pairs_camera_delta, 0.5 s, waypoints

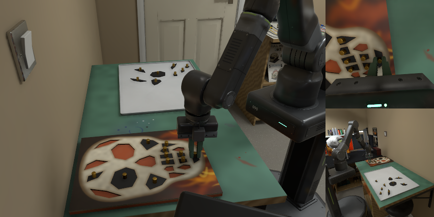R 98 135 831, 1 86 51, 100 -3 3, 11. Base. Camera 571, 0 -86 -51

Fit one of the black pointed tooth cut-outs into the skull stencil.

position x=+0 y=+1 z=+0 rotation rx=-0.2 ry=+0.0 rz=+0.0 grip=+15 | base forward=+0 left=+0 turn_left=+0.0
